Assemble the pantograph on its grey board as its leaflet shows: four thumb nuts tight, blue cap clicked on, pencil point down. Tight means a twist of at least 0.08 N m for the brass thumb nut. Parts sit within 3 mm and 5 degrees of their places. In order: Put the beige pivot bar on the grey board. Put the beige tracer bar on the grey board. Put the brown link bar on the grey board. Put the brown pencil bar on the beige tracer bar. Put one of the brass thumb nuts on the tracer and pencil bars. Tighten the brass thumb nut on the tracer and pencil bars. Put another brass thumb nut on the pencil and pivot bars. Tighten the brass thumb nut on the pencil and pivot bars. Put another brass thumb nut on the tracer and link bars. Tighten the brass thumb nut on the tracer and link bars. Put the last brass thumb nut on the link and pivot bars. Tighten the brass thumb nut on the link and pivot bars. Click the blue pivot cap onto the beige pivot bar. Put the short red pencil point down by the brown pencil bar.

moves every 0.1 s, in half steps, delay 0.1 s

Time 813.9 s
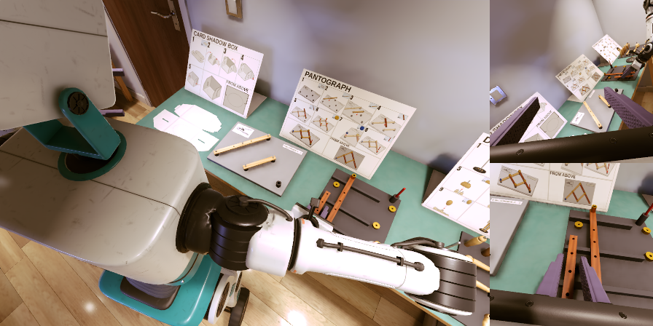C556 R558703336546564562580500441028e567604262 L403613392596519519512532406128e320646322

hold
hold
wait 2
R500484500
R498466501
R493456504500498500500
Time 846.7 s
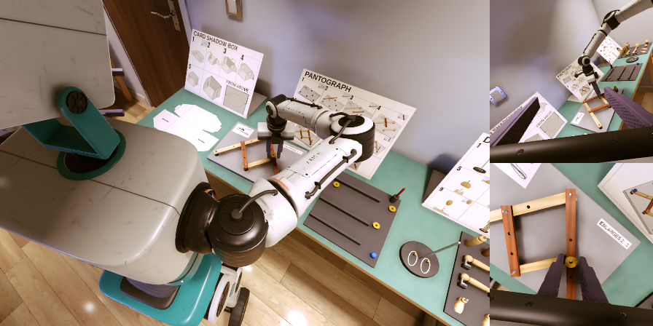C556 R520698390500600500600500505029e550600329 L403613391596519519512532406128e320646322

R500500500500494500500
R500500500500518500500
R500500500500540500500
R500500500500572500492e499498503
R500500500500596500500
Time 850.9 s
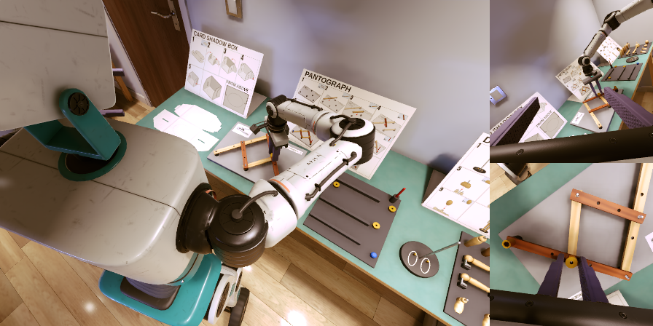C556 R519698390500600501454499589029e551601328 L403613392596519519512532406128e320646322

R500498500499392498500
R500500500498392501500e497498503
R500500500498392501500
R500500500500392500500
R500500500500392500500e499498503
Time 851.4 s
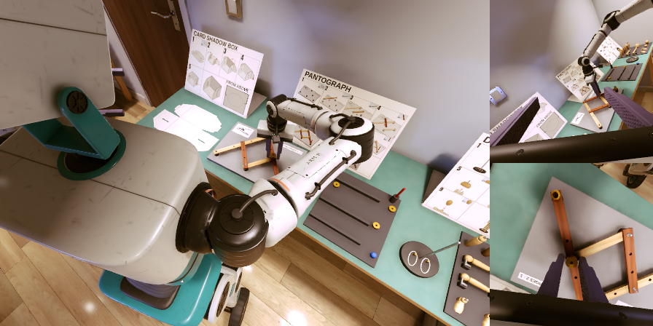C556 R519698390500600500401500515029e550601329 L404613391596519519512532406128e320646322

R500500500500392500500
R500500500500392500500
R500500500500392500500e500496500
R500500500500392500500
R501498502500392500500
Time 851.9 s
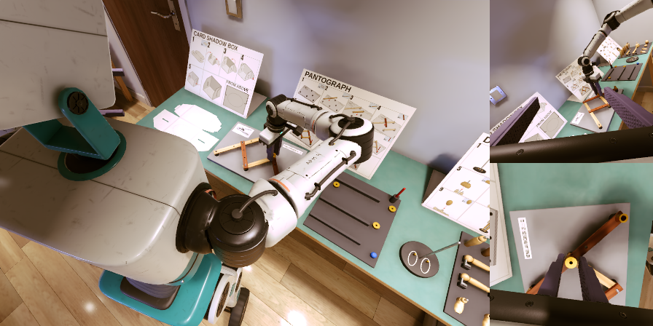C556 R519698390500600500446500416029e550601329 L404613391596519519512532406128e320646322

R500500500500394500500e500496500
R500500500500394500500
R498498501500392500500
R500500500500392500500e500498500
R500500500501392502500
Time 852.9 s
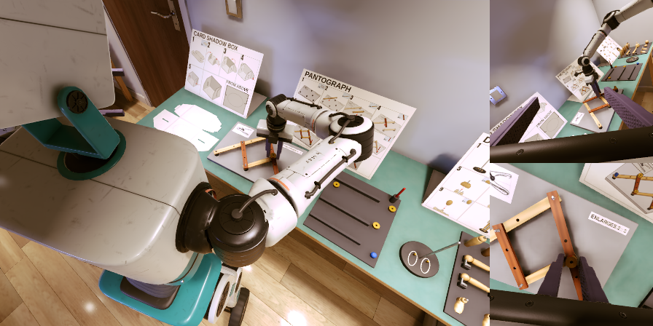C556 R519698390500600500597500476029e550600329 L403613392596519519512532406128e320645322

R500500500500492500500
R500500500500518500500
R500500500500542500492
R500500500500572500500e500496500
R500500500500596500500
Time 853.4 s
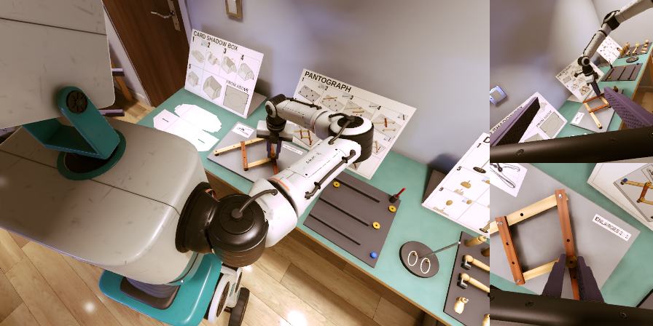C556 R519698390500600500597500474021e550601329 L403613392596519519512532406128e320646322

R500500500500606500500
R500500500500608500500e500498500
R500500500500608500500
R500500500500608500500
R500500500500608500500e499498503
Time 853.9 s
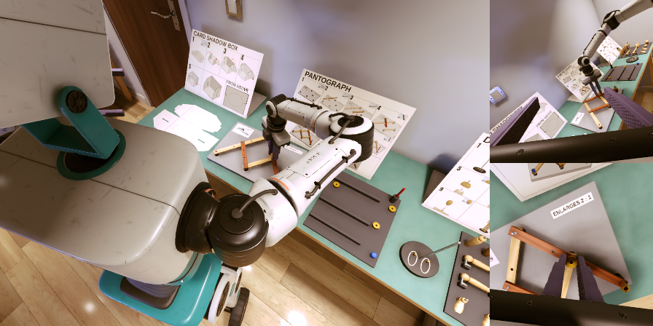C556 R519698390500600500531500405021e550600329 L403613392596519519512532406128e321645322

R500500500500608500500
R500500500500608500500
R500500500500608500500e499500503
R500500500500608500500
R500500500500606500500
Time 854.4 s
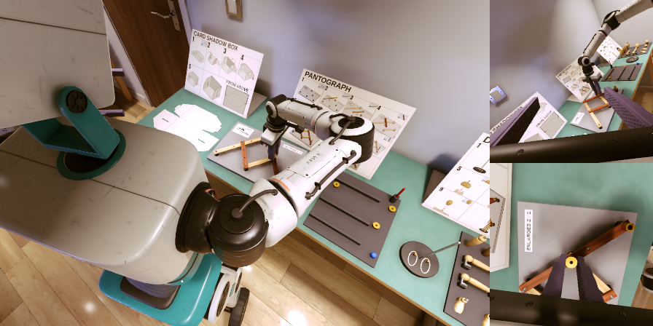C556 R519698390500600500434500425021e550600329 L404613391596519519512532406128e321646322

R500500500500606500500e499500503
R500500500500608500500
R500500500500608500500
R500500500500608500500e499500503
R500502500500608500500
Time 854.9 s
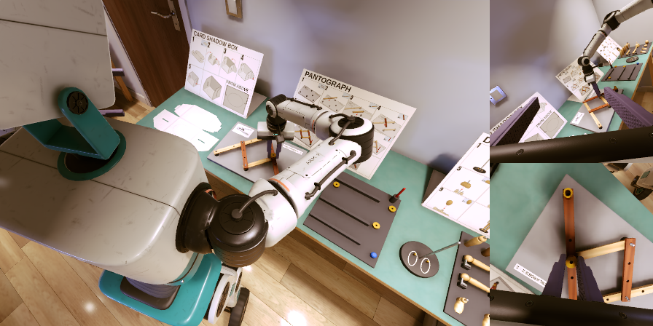C556 R519698390500600500404500529021e550601329 L403613392596519519512532406128e320646322

R498500501500608500500
R500500500500608500500e500500500
R500500500502608499500
R500500500502608499500
R500502500500608500500e500498500
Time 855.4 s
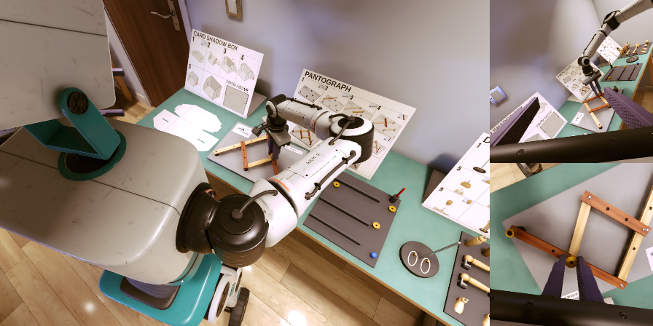C556 R519698390500600500467500594021e550601329 L403613392596519519512532406128e320646322

R500502500500608500500
R500500500500604500510
R500500500500584500508e500500500
R500500500500560500500
R498500501502532499500
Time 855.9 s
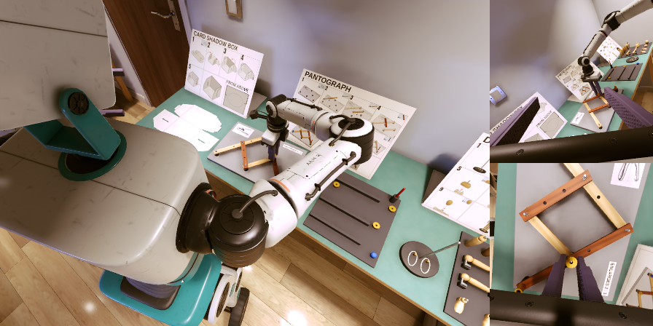C556 R519698390500600500563500578021e550601329 L404613392596519519512532406128e320646322

R500500500502510499500
R500500500500502500500
hold
hold
hold
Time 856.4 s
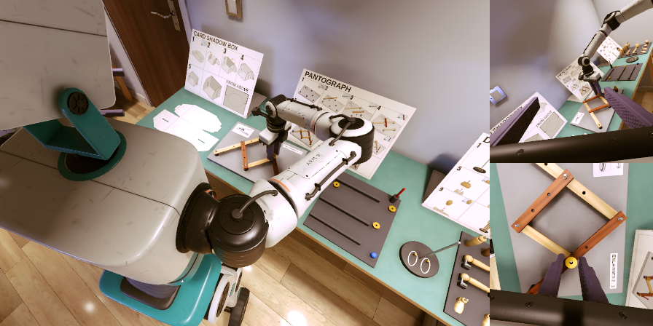C556 R519698390500600500570500571029e550601328 L403613392596519519512532406128e320646322

hold
hold
R499502498
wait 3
R502500499500472500500
R502500499500440500500
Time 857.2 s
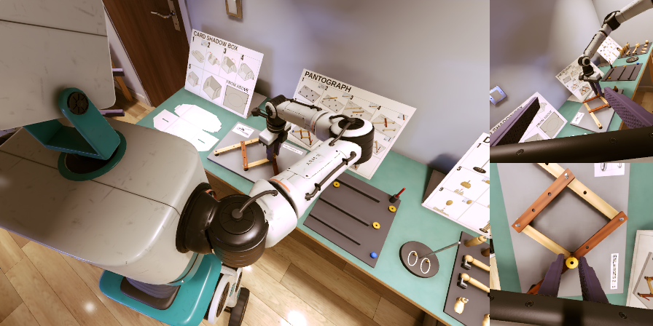C556 R519699390500600500568500574029e551601328 L403613392596519519512532406128e320646322

R500500500500418500500e499496503
R498498501500402500500
R498498501500394500500
R500500500500392500500e499498503
R502500499500392500500
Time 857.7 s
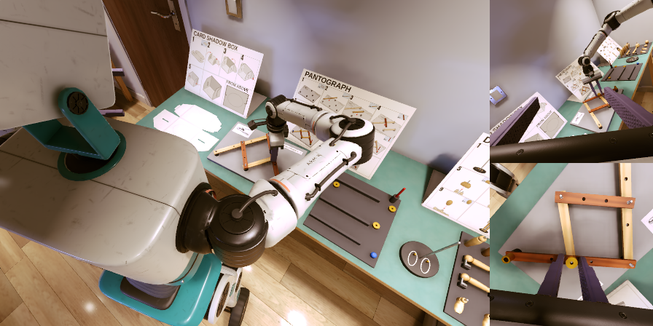C556 R519698390500600500476500597029e551601328 L403613391596519519512532406128e320646322

R500500500500392500500
R500500500498392501500e497500503
R500500500500392500500
R500500500500392500500
R502500499499392498500e499496503
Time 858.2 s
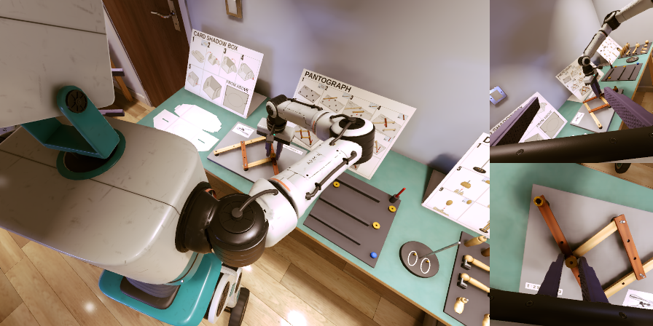C556 R519698390499600500407499538029e551601328 L403613392596519519512532406128e321645322

R501500502500392500500
R498500501500392500500
R500500500500392500500e499496503
R499500498500392500500
R500498500500392500500
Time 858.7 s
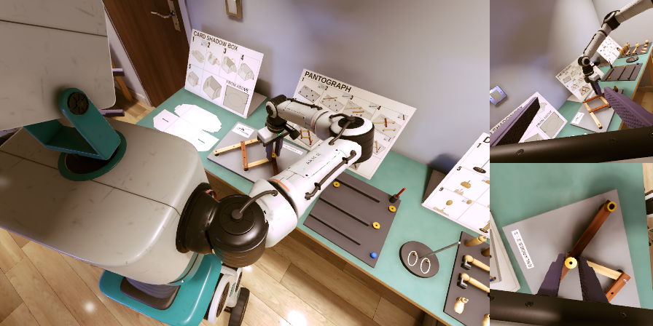C556 R519698390500600500421500439029e550601329 L404613391596519519512532406128e320646322

R502498499500392500500e499496503
R503500501500392500500
R501500502502392499500
R500500500500394500500e500498500
R500500500500394500500
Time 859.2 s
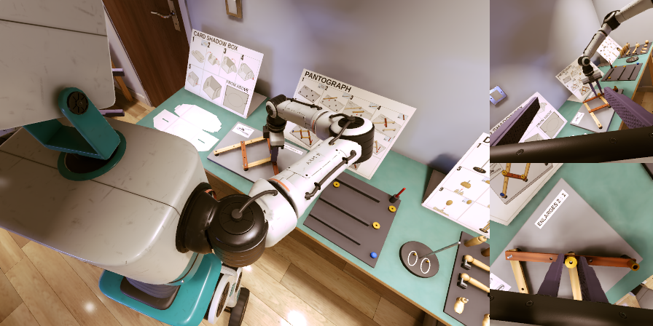C556 R519698390500600500523500403029e550600329 L404613391596519519512532406128e320646322

R498500501500392500500
R499500498500392500500e499498503
R500500500500392500500
R501500502500396500487
R500500500500416500500
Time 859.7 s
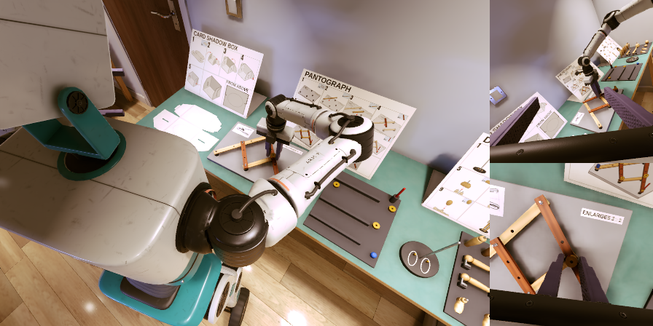C556 R519698390501600500592499460029e550600329 L403613391596519519512532406128e320646322

R500498500501440502500e503494497
R500500500501468502500
R500500500500492500500
R500500500500518500500
R500500500500542500500
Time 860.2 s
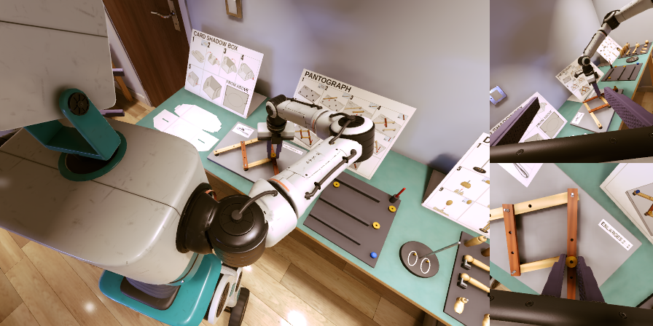C556 R519698390500600500600500495022e550600329 L403613392596519519512532406128e320646322

R500500500500572500492
R500500500500596500500e500500500
R500500500500606500500
R500500500500608500500e500498500
R500500500500608500500
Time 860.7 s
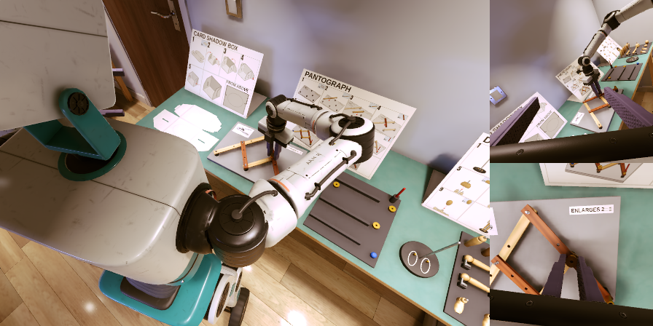C556 R519698390500600500565500424022e551600328 L403613392596519519512532406128e320646322

R500500500500606500500e500498500
R500500500500608500500
R500500500500608500500
R500500500498608501500e497500503
R500500500500608500500
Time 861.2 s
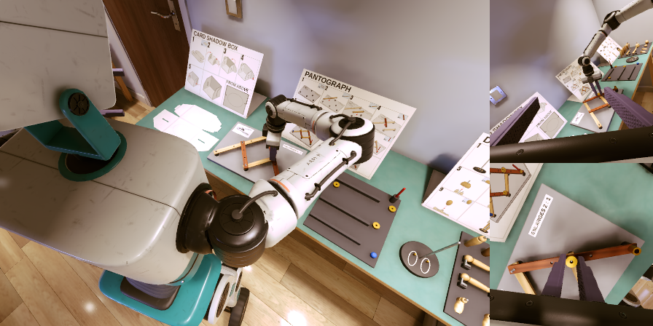C556 R519698390500600500468500405022e551601328 L403613392596519519512532406128e320646322

R500500500500608500500e499498503
R499500498500608500500
R499500498500608500500
R500500500500608500500e500500500
R500502500500608500500
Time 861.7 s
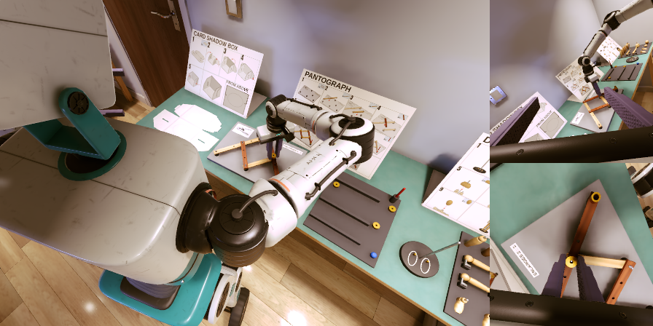C556 R519698390500600500402500480022e551601328 L403613392596519519512532406128e320646322

R499500498500608500500e499498503
R499500498500608500500
R497500499500608500500
R497502499500608500500e501500497
R497502499501606502500
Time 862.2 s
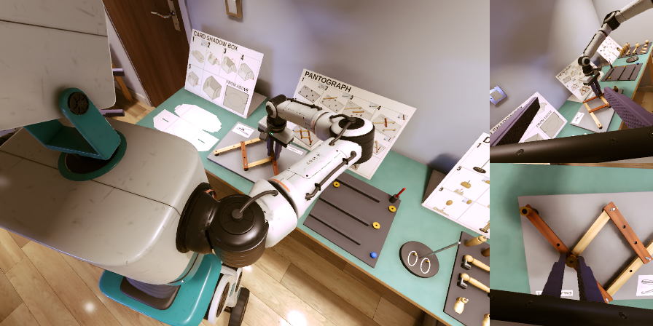C556 R519698390500600500434500575022e551601328 L404613392596519519512532406128e320646322

R497500499500606500500
R498500501500608500500e499498503
R498502501501608502500
R498500501501604502510
R498500501500586500507e498500501
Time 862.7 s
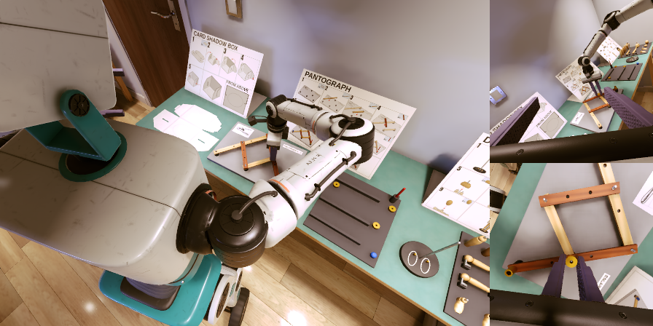C556 R519698390500600500540500592022e551601328 L403613391596519519512532406128e320646322

R498500501500560500500
R498502501500532500500
hold
hold
hold
